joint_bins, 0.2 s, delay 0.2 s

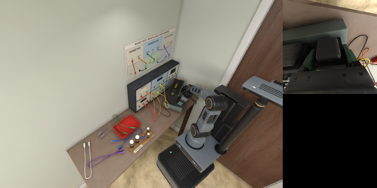R joints 117 -8 130 21 50 -71, -46 -318 97, 17 -27 -95, 85 52 0, 66. Torso joints 365. Base. Camera 767 247 1039, -40 -61 -68, -84 54 1

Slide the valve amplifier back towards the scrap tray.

123 124 131 127 128 133 155 128 128 128 128
